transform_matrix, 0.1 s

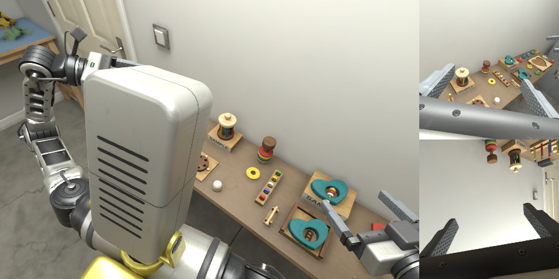R 265 -346 338, 82 47 -33, -53 84 -11, 110. L 327 194 410, 53 -79 -30, -83 -55 -3, 110. Base. Camera -23 -142 736, 60 24 -77, 41 -91 3
right matrix: -0.224 -0.526 0.820 0.265 -0.260 0.843 0.470 -0.346 -0.939 -0.108 -0.326 0.338; gripper: 0.110
left matrix: 0.142 -0.834 0.533 0.327 -0.270 -0.550 -0.790 0.194 0.952 -0.032 -0.304 0.410; gripper: 0.110
base: 0.000 0.000 0.000

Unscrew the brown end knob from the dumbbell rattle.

right matrix: -0.223 -0.526 0.821 0.265 -0.260 0.843 0.470 -0.346 -0.939 -0.109 -0.325 0.337
left matrix: 0.142 -0.834 0.533 0.327 -0.270 -0.551 -0.790 0.194 0.952 -0.032 -0.304 0.409
